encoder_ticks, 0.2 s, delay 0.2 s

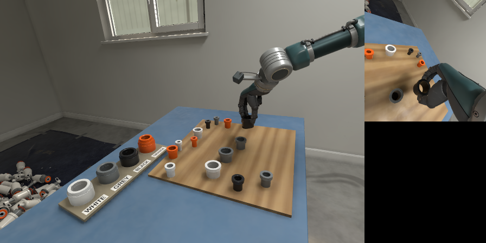R joints 55 115 -74 115 56 -60 85, 317 -590 106, 0 -1 -100, 41 -91 1, 40, tips 14 19 124, 24 74 125, 6 74 125, -10 41 57, -22 41 51. Torso joints 635. Base. Camera 376 125 406, 23 -89 -40, -97 -22 -9
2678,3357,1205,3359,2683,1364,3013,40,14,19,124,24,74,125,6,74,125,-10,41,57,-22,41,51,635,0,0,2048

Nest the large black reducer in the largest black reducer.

2675,3164,1344,3297,2670,1172,3014,25,15,32,122,23,67,124,6,67,123,-10,42,56,-21,41,51,634,0,0,2048
